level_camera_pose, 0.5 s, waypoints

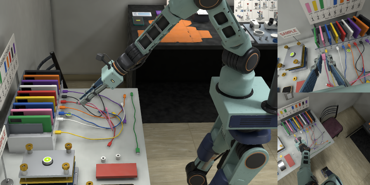R -182 826 1263, -70 71 -6, -8 0 100, 15. Base. Camera 1041, 2 53 85, 100 -4 0
R454706566430571494492500600015 B500500500

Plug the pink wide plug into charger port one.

R447730557429570495492500600000
